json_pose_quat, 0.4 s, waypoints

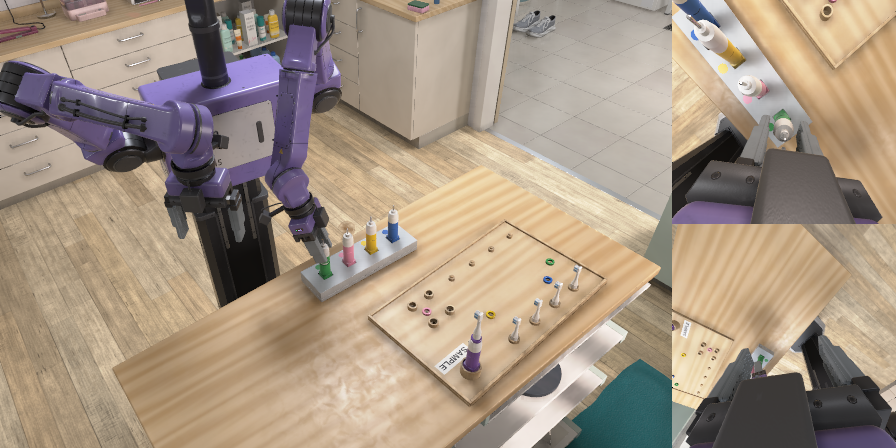R 475 -159 366, 0 0 -100, -57 -82 0, 94. L 375 92 113, 20 24 -95, 77 -64 0, 40. Base. Camera 1244 -270 1004, -69 32 -65, 46 89 -5
{"right": {"position": [0.475, -0.159, 0.366], "rotation": [0.001, 0.955, -0.297, -0.002], "gripper": 0.094}, "left": {"position": [0.375, 0.092, 0.113], "rotation": [0.068, -0.893, -0.421, -0.142], "gripper": 0.040}, "base": [0.000, 0.000, 0.000]}

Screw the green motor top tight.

{"left": {"position": [0.376, 0.095, 0.114], "rotation": [0.001, -0.903, -0.429, -0.006]}}
